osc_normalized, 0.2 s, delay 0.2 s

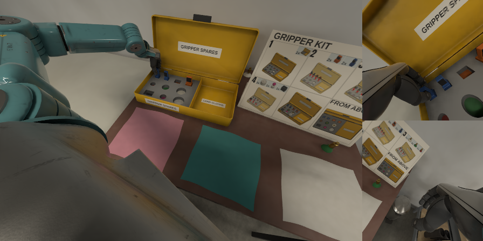R 619 -391 182, 0 0 -100, 99 13 0, 40, tips 15 19 124, 21 74 125, 4 74 125. L 501 546 66, 3 0 -100, -88 -48 -3, 10, tips 15 -33 125, 22 -57 126, 4 -59 125. Base. Head 43 54. Camera 144 50 477, 43 40 -81, 68 -73 0

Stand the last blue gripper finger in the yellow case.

[0.000, 0.000, 0.000, 0.000, 0.000, 0.000, 0.16, 0.000, 0.000, 0.000, 0.000, 0.000, 0.000, 0.000, 0.000, 0.000, 0.000, 0.001, -0.014, 0.000, 0.000, 0.000, 1.00, 0.000, 0.000, 0.000, 0.000, 0.000, 0.000, 0.000, 0.000, 0.000, 0.000, 0.000, 0.000, 0.000, 0.000]
